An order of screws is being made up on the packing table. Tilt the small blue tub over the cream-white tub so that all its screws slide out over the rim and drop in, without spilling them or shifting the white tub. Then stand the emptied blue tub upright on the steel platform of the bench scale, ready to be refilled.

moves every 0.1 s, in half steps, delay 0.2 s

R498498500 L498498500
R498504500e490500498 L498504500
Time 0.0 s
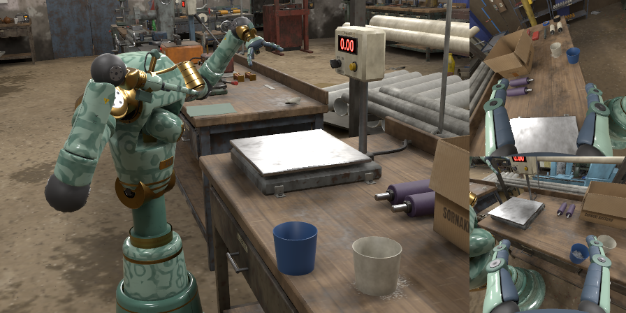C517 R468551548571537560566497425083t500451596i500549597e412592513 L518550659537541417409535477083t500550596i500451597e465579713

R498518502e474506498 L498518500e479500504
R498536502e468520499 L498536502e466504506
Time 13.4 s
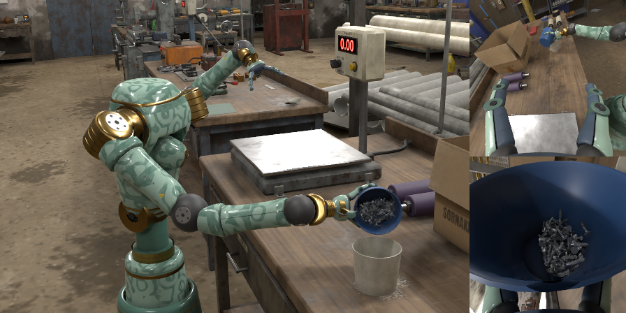C517 R570618540596507527497599485082t500455597i500548596e468621547 L518568660537541417409535477083t500550596i500451597e457589714

R494488489523500496500
R493490491519500497500
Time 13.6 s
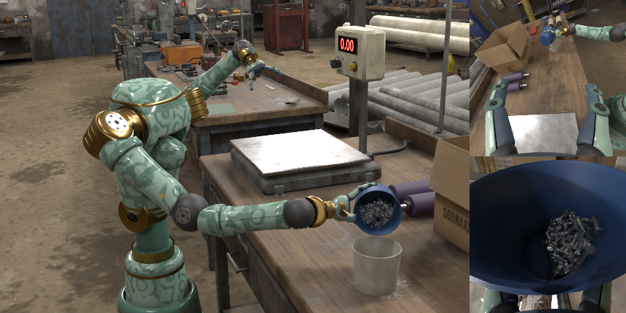C517 R569617539596502527499600495082t500455597i500548596e468621547 L519568660537541417409535477083t500550596i500451597e457589714

R495490493517500497500
R495490493515500496500
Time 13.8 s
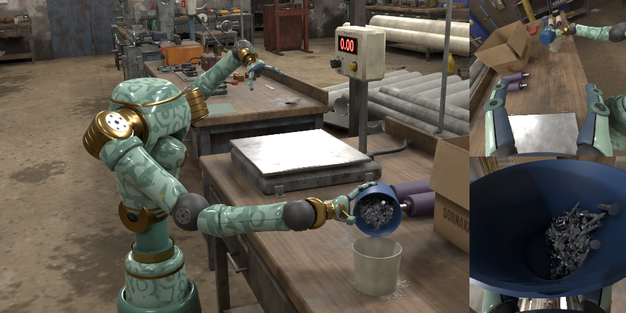C517 R569616537596499527500600502082t500456597i500549596e468621548 L519568660537541417409535477083t500550596i500451597e457589714

R495490493513500496500
R495492493511500498500
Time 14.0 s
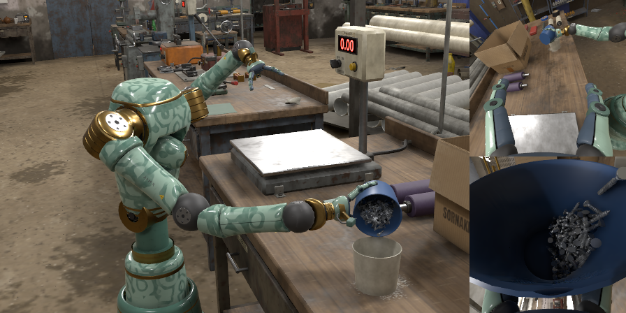C517 R569616537596496527501600508082t500456597i500549596e468621548 L519568660537541417409535477083t500550596i500451597e457589714

R497492495511500498500
R497492495511500498500
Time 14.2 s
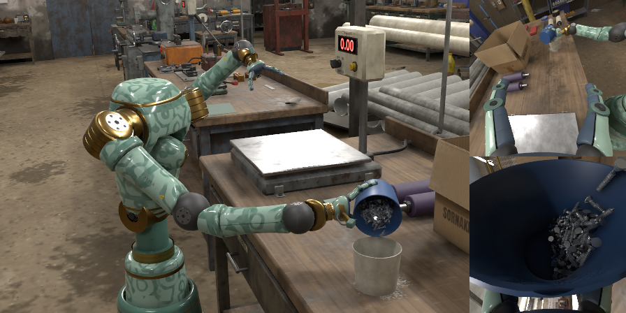C517 R569615536596494527502599512082t500456597i500549596e469621548 L519568660537541417409535477083t500550596i500451597e457589714

R495492495511500498500
R495494495511500498500
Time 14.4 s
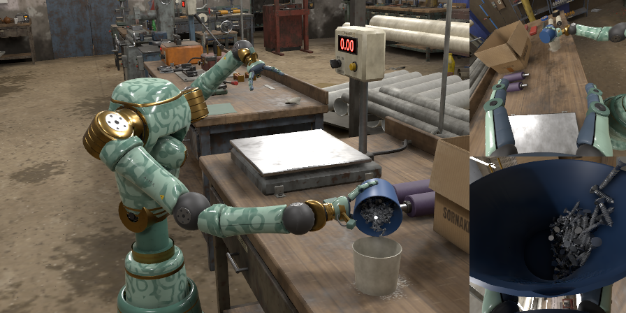C517 R569615536596493527503599516082t500456597i500549596e469620548 L519568660537541417409535477083t500550596i500451597e457589714

R495494493511500498500
R495492493509500497500
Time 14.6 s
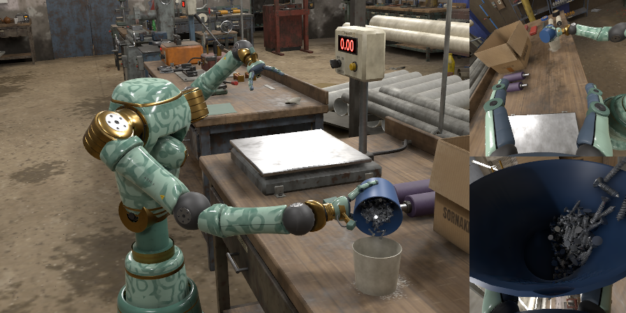C517 R569614535596491527504598520082t500456597i500549596e469620548 L518568660537541417409535477083t500550596i500451597e457589714

R495492495509500497500
R495494495511500498500
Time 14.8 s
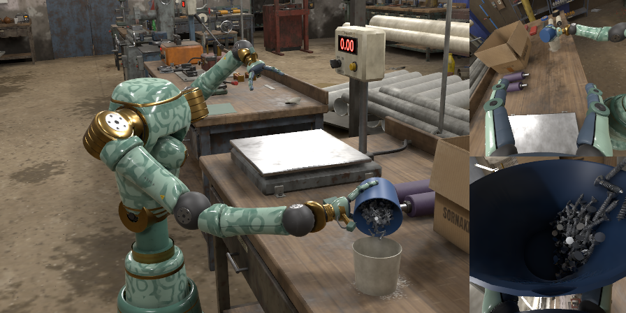C517 R569614534596489526504597523082t500456597i500549596e469620548 L519568660537541417409535477083t500550596i500451597e457589714

R495496493511500498500
R495494493511500496500
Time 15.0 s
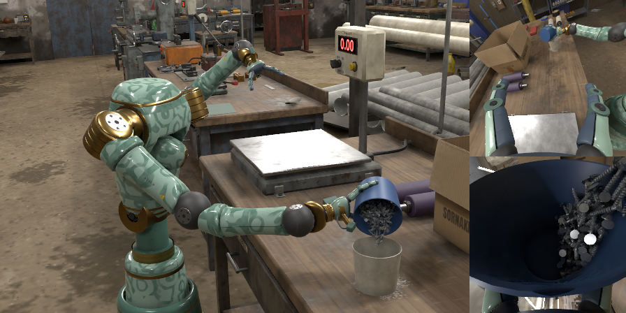C517 R568613534596488526505596527082t500456597i500549596e469620548 L518568660537541417409535477083t500550596i500451597e457589714

R495492495511500496500
R495494495511500498500
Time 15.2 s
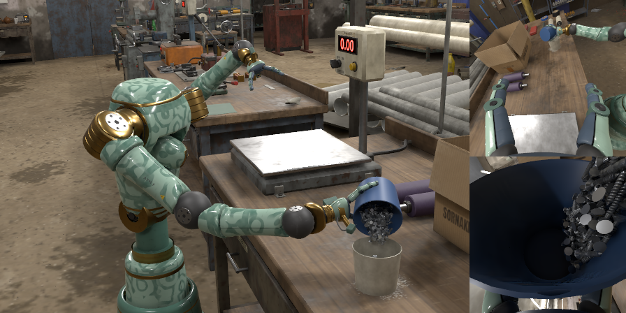C517 R568613533596486525506595531082t500456597i500549596e469620549 L518568660537541417409535477083t500550596i500451597e457589714

R495496495508500499500
R497496493509500497500
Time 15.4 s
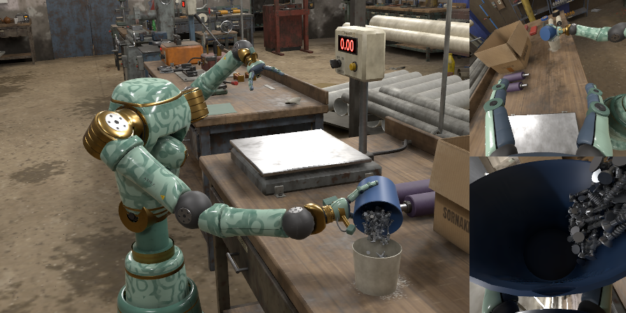C517 R568612532596484525507594535082t500456597i500549596e470620549 L518568660537541417409535477083t500550596i500451597e457589714

R495494493511500498500
R495494493513500498500
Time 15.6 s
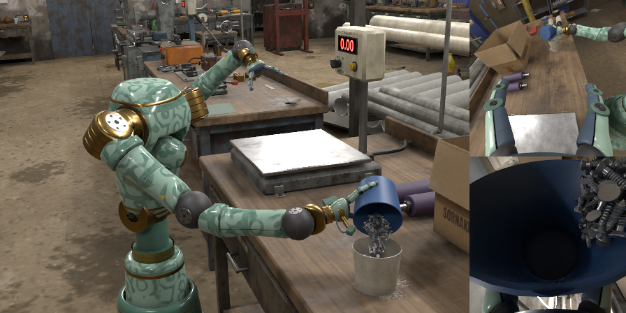C517 R568612532595482524508592537082t500456597i500549596e470620549 L518568660537541417409535477083t500550596i500451597e457589714

R494496489515500496500
R494494489517500495500
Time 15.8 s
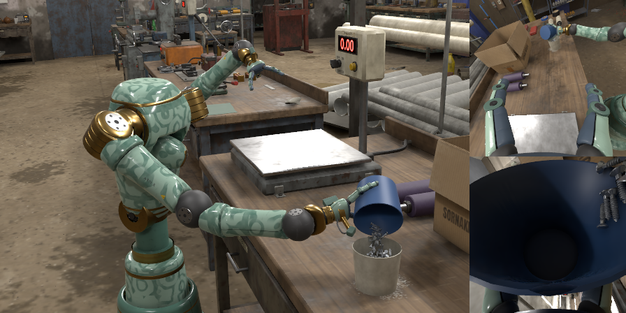C517 R568612531595481523508590542082t500455597i500549596e470620549 L518568660537541417409535477083t500550596i500451597e457589714

R494494489519500495500
R494496489519500497500
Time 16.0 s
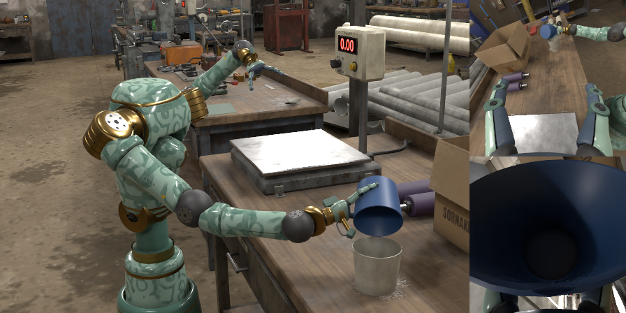C517 R568611530595477522510587547082t500455597i500549596e470619549 L518568660537541417409535477083t500550596i500451597e457589714

R495496493513500498500
R496496497
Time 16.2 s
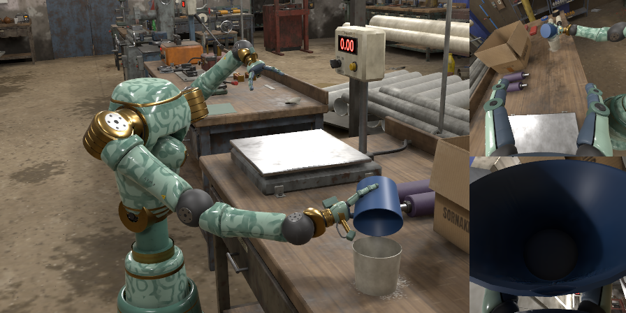C517 R567611529595475520511584554082t500455597i500549596e471619549 L519568660537541417409535477083t500550596i500451597e457589714

hold
hold
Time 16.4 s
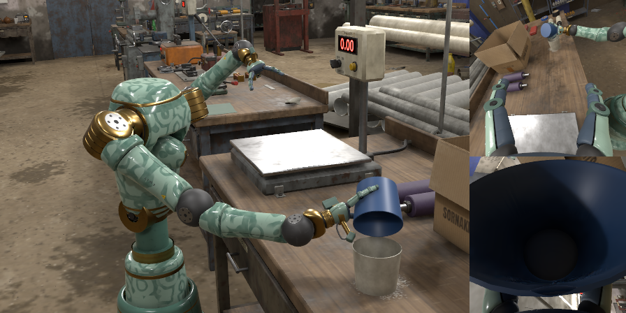C517 R567611528595474520511583555082t500455597i500549596e471619549 L518568660537541417409535477083t500550596i500451597e457589714

hold
hold
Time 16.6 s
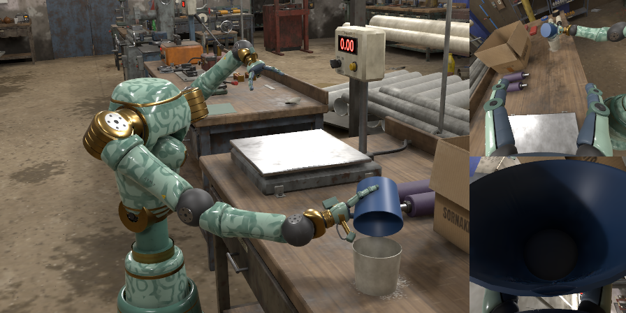C517 R567611528595474520511583555082t500455597i500549596e471619549 L518568660537541417409535477083t500550596i500451597e457589714

hold
R494496499
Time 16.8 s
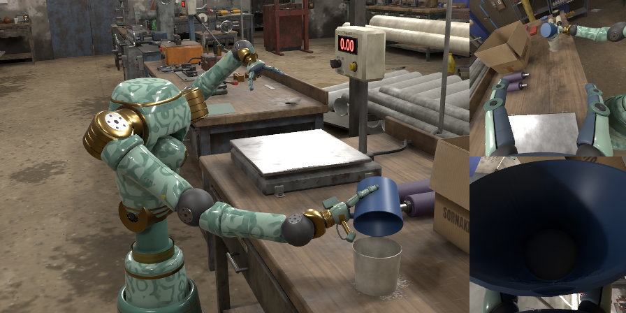C517 R567611528595474520511583555082t500455597i500549596e471619549 L518568660537541417409535477083t500550596i500451597e457589714

hold
hold
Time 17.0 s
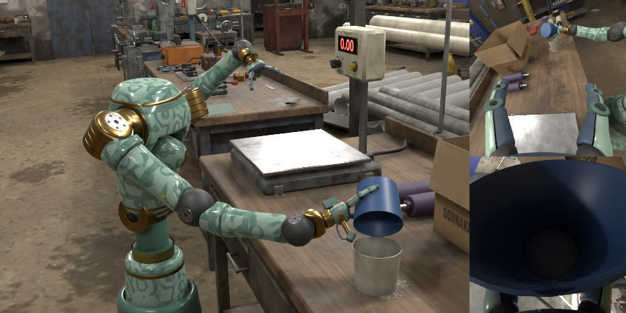C517 R567611528595474520511583555082t500455597i500549596e471619549 L519568660537541417409535477083t500550596i500451597e457589714

hold
R496496501488498500500 L512498492502498502500t500491500i500512500
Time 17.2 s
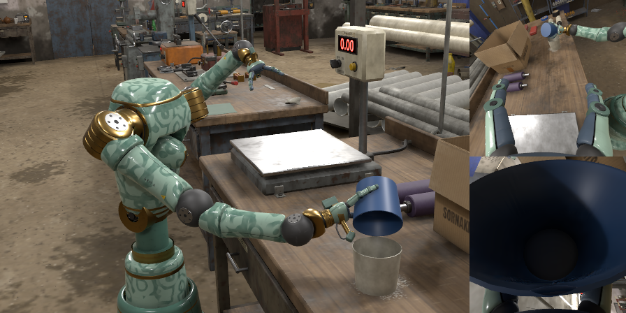C517 R567611528595474520511583555082t500455597i500549596e470619549 L518568660537541417409535477083t500550596i500451597e457589714

R496490501474498500500 L529498485505496507500t500488500
R496486499465498500500 L541498477507494509500t500489500i500511500
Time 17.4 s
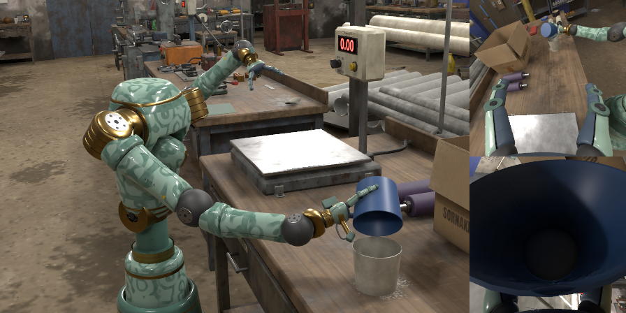C517 R567611528594475521511584552082t500455597i500549596e470619549 L520568659537542417409534477083t500547597i500454597e458589714

R494482501461496501500 L546498471507494509500t500492499i500510499
R491480507461496501500 L549498466508494512500t500493500i500511500
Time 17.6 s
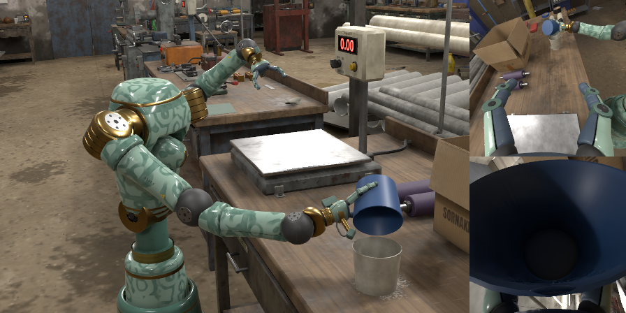C517 R567609528594478525510590541082t500455597i500549596e470618547 L524568657537545419408531475065t500539597i500462597e463585714

R488480510462496499500e489498480 L552500460508492512500t500494500i500511500
R487484516462496499500 L553502454508492512500t500495500i500510500
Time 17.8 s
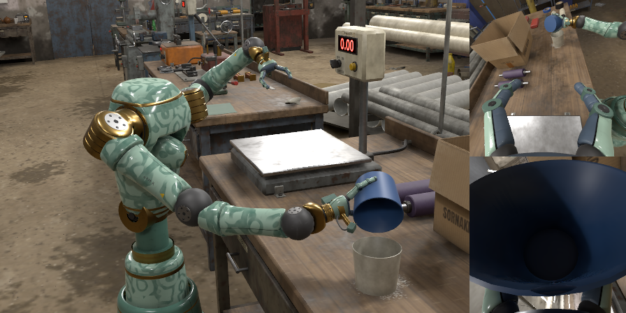C517 R566608529594483529509596528082t500455597i500549596e470617546 L530568653537549421408528474055t500534596i500468597e469582714

R483486517461496501500 L551502450510490514500t500494500i500505500
R480488521461496501500 L546502445510490514500t500493500i500504500
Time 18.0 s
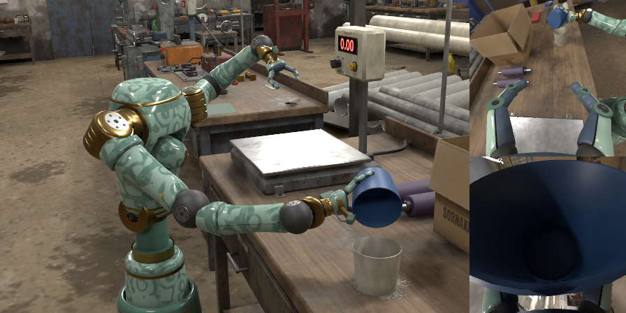C517 R566606531594487533509599514082t500455597i500549596e468618544 L536568649537553424407525473045t500531597i500474597e477579713

R480490523462496499500 L542502442510492514500t500492500
R479494527462496499500 L539502440510492514500t500492499i500517496
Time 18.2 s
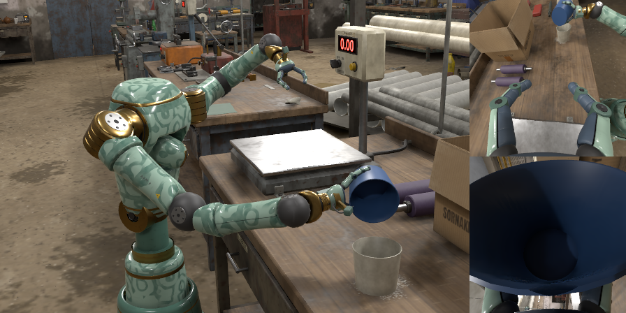C517 R564605533593493536508600499082t500455597i500549596e466619542 L541569643536558427407521470039t500527597i500477597e486577710

R479498527461496501500 L533504439510492514500t500497500i500501500
R477500528462496499500 L529506436508490512500
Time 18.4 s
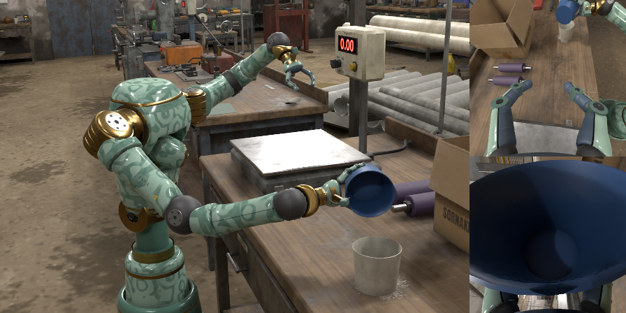C517 R562605537592500538508598482082t500455597i500549596e464620541 L547569635535564431407516468025t500521596i500485596e495577705

R477502528462496499500 L526508433508490512500
R477504528462496499500 L522508431510492514500
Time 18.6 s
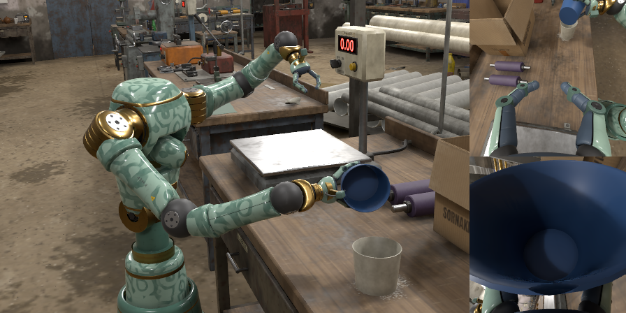C517 R560605539592504539508595471082t500455597i500549596e462622539 L550570630534567434407513466028t500521596i500482597e504577700

R477506528461496501500 L518508430510492514500i500499500
R477510528461496501500 L514510429510492512500
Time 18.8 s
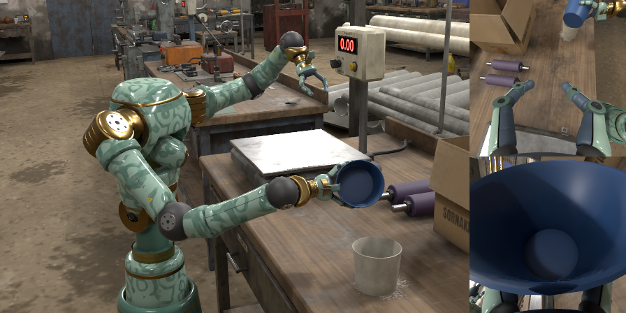C517 R558606542591510539509590457082t500455597i500549596e460623538 L553571623532571437408510463031t500521597i500479597e511578693

R477510528462496499500 L510514431510492512500
R477510528462496499500e494504497 L506514430510492514500e540490434
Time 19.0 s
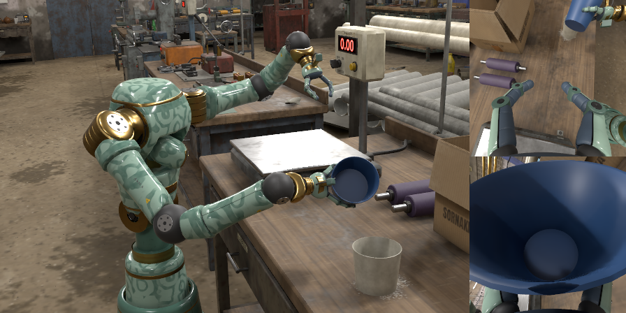C517 R556607545591516539509583445082t500455597i500549596e458623537 L555573615531575441408506461031t500521597i500479597e517577686

R479512529461496501500e490500488 L504514428508492514500
R479514527461496501500 L502516429508492514500
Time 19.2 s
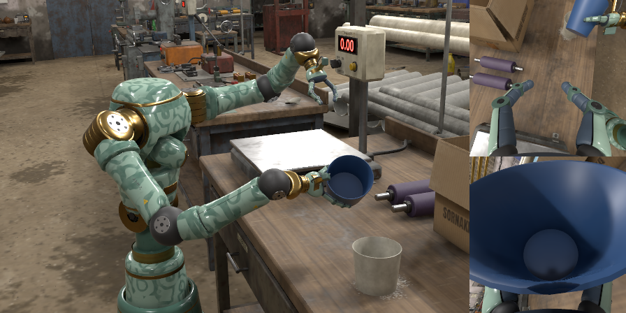C517 R554609548590521537510574434082t500455597i500549596e456624536 L556575608528578445409503458031t500521597i500479597e521576679

R479514525462496499500 L500520429510492514500
R482514523462496499500 L498522431510492512500
